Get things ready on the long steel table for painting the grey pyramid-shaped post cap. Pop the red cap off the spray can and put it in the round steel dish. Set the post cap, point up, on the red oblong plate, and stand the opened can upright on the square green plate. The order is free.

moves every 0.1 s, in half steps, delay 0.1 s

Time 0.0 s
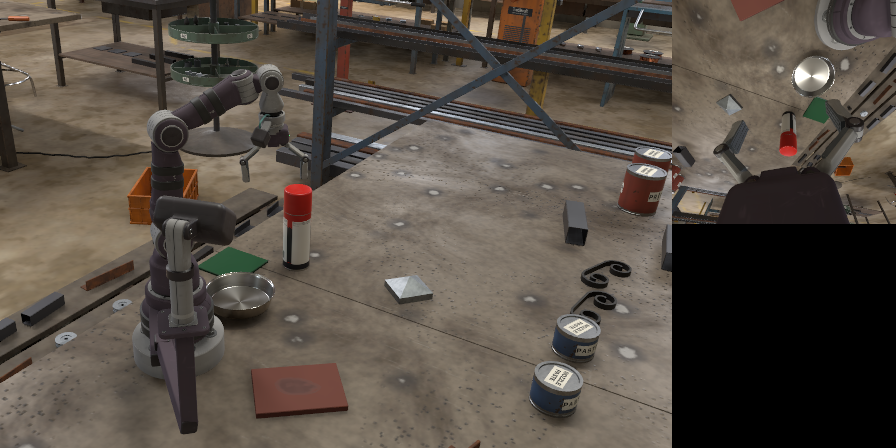C526 R481618536505600507401506488092e438590516

hold
R502500502500498500500
R507504509500486498500
R517510521499466494500
R531516537498442488500
R543524556496418481500
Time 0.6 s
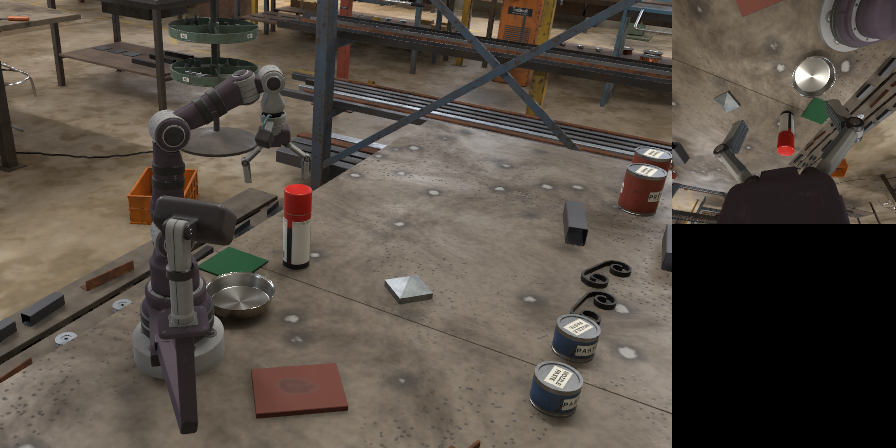C526 R483619539507599507405509471092e440590517

R548532577495396477500
R547540599494376473500
R542546619492362469500
R530552635493352465500
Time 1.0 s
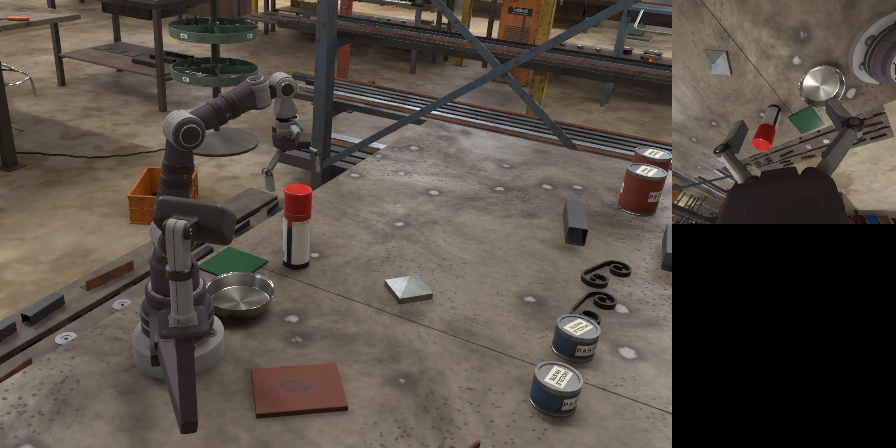C526 R491625552514598510438517424092e447591522

R515556643493348463500
R500560645493348461500
R485558641493356461500e519524553
R472556631495370461500
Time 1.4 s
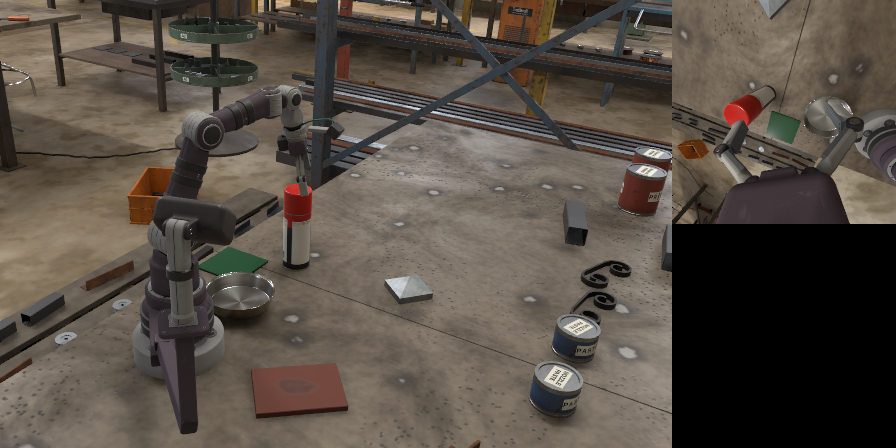C526 R493634576521595522525516404092e451595532

R467548613497388465500
R465540592500408470500
R471530567501430478500
R478518541502456486500
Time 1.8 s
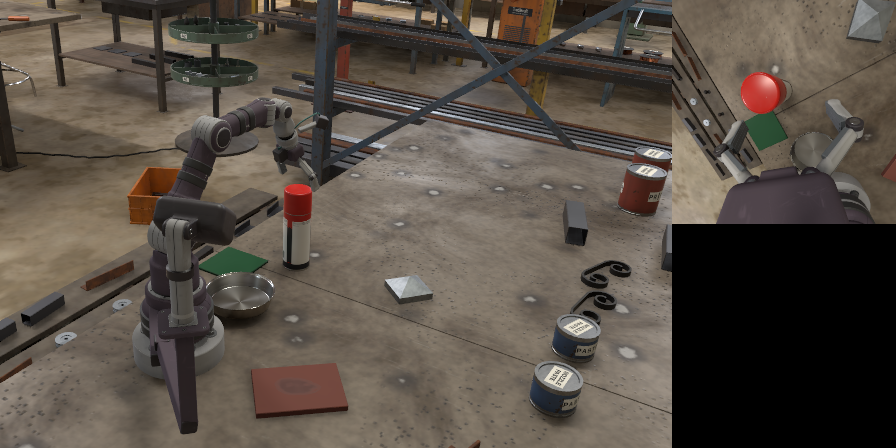C526 R487643596521591535582502443092e452599539

R489508521
hold
hold
hold
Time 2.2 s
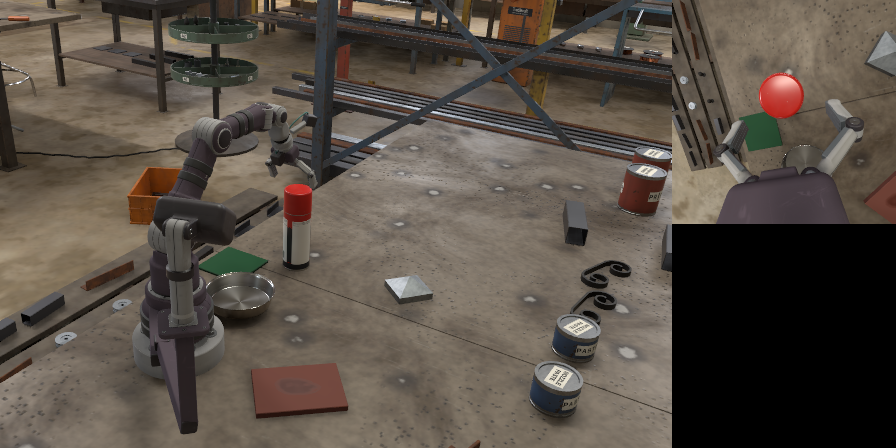C526 R486644599521591537587500451092e452599540

R503518506
R506538515
R511554522
R513560524
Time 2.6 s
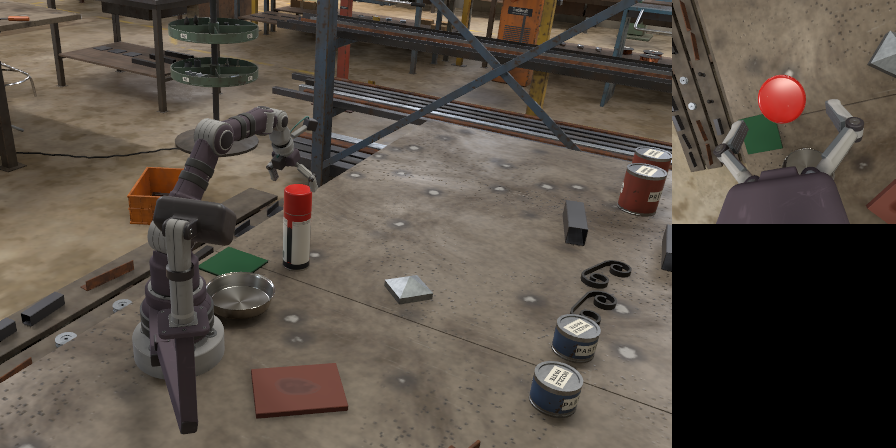C526 R487649601521591537587500451092e453601542

R511556522
R510548517
R506530513
hold
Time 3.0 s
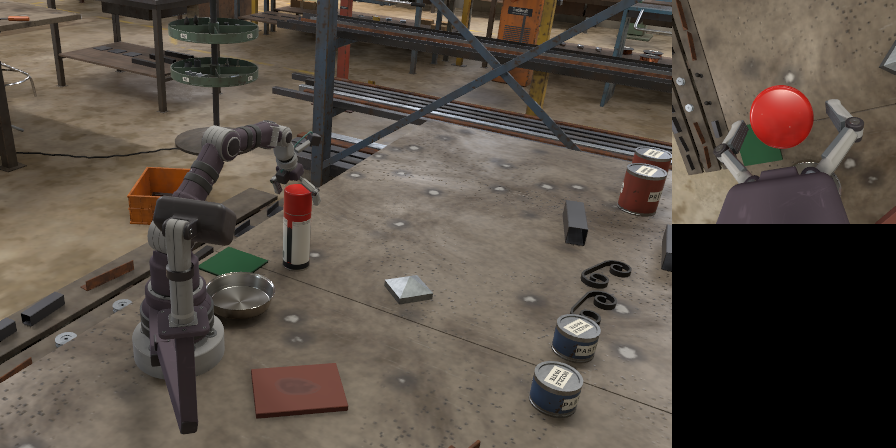C526 R488658604521591537587501451092e455606546

hold
R500500500500498500460
R500500500500498500460
R500500500500500500460
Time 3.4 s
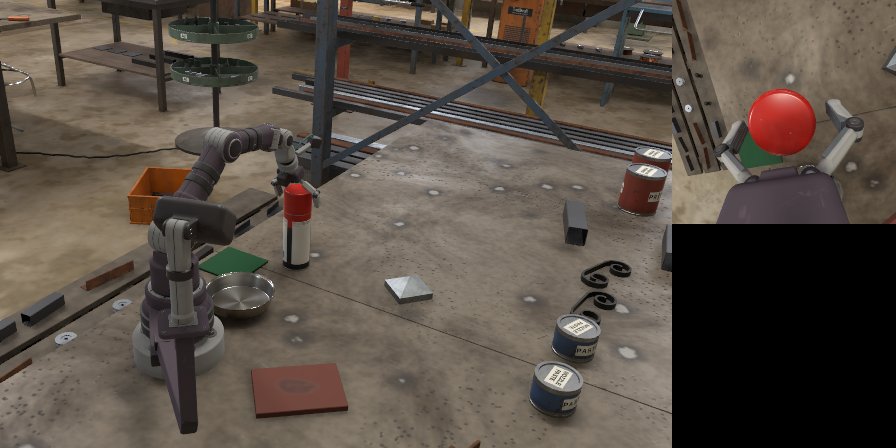C526 R489659604520591537587501451087e456606546

R500500500500500500460
R500500500500500500460
R500500500500500500460
R500500500500500500460
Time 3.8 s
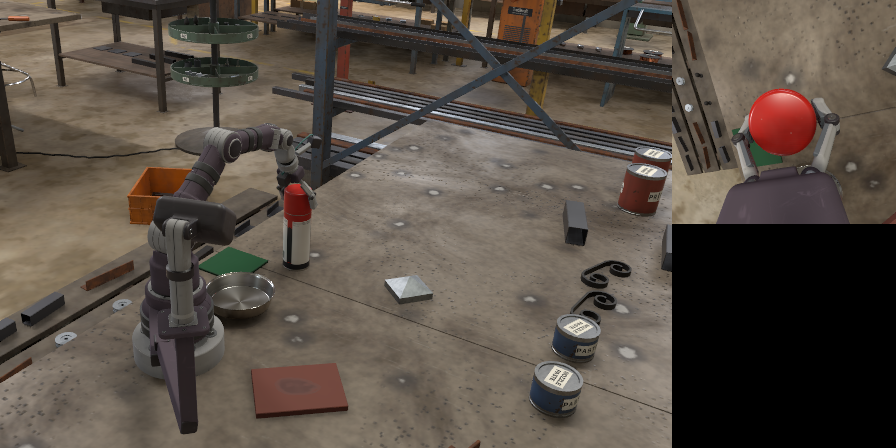C526 R489658604520590537587501451065e455606546

R500500498498500500490
R500498498498500500490
R493490489500500500490
R483480477
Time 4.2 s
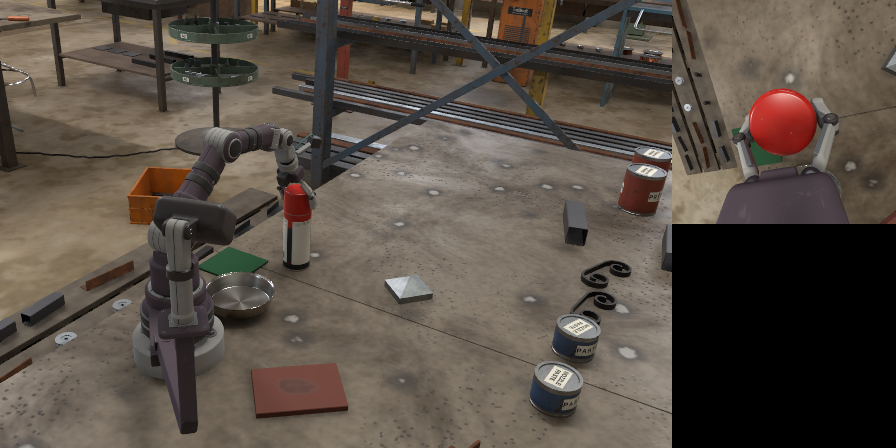C526 R488658603520591537587500451065e455606546

R467478457500498498500
R453482441
R445494430500496500500
R445504430
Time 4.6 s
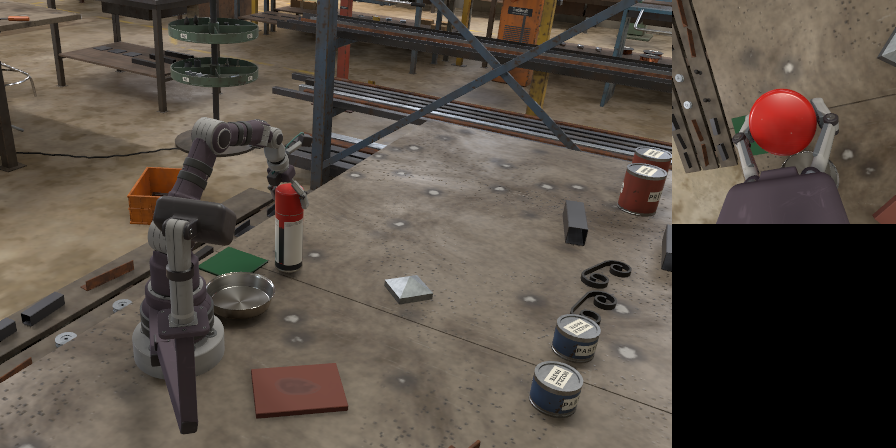C526 R480656594521590538588500452065e450597538

R453508441
R465506457498498500500
R481502475
R491500489
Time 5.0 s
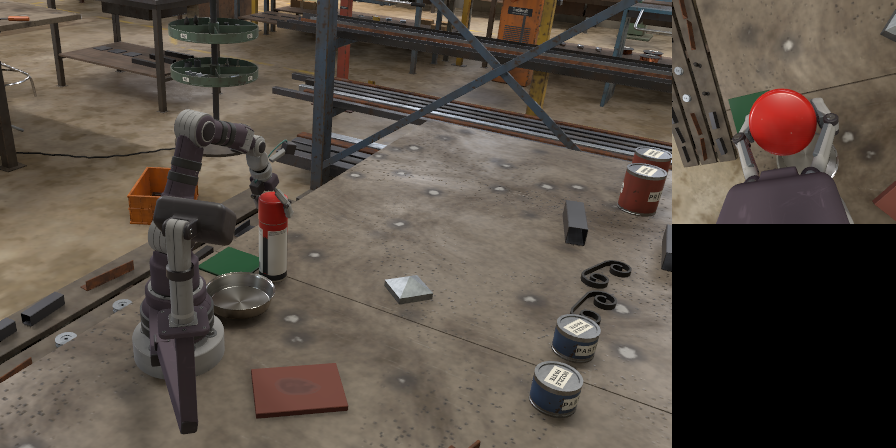C526 R475657587520590537588500453065e446593531

hold
hold
hold
R494502501
R487504504
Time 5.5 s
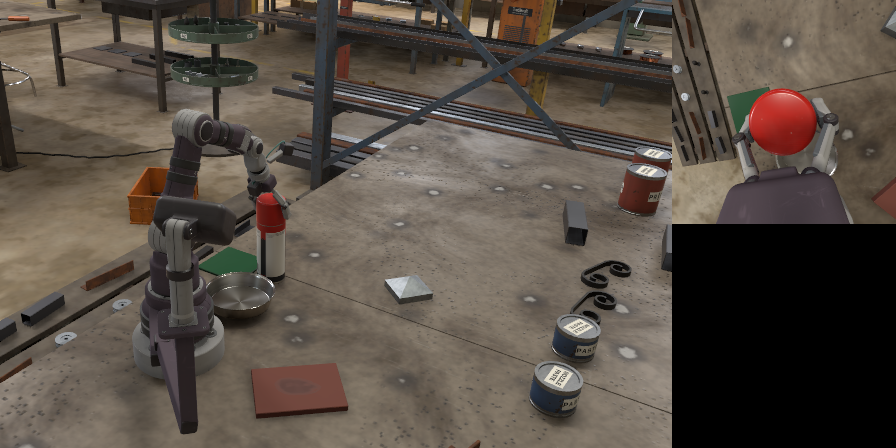C526 R475657586520591537588499453065e445593531

R485506506
R485504506502500502500
R491500505503500506500
R496496501505500509500
